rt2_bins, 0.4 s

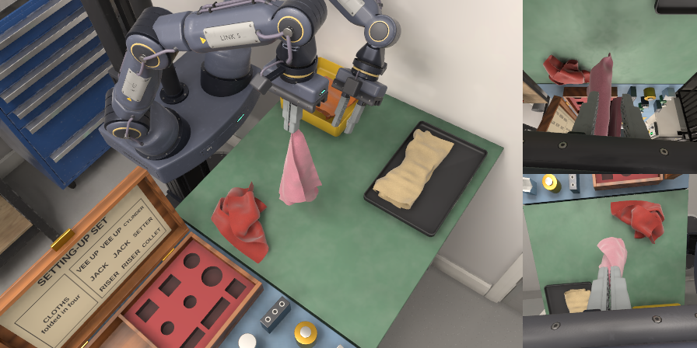R 521 -110 396, -1 -18 -98, -100 0 0, 2. L 528 66 219, 0 -64 -77, 100 -6 6, 26. Camera 889 -548 1091, -41 38 -83, 78 62 -10

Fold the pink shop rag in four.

0 128 128 128 128 128 128 255 128 128 128 128 128 128 194
